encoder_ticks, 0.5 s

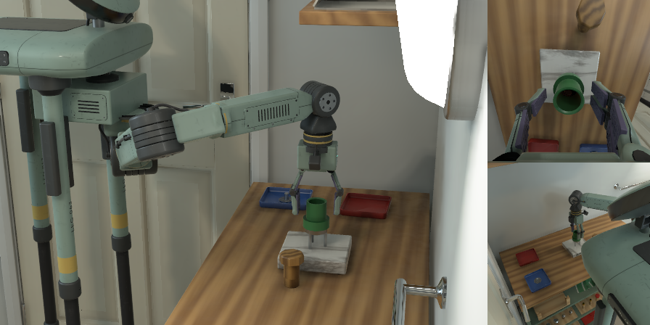R joints 62 112 -80 106 -67 93 129, 685 -40 128, 0 0 -100, -99 -13 0, 76. Torso joints 584. Base. Camera 1030 -1640 776, -29 90 -32, 95 30 -1
2750,3317,1136,3249,1291,3109,3514,76,584,0,0,2048

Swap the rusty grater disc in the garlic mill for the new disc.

2752,3299,1109,3270,1266,3082,3522,76,584,0,0,2048
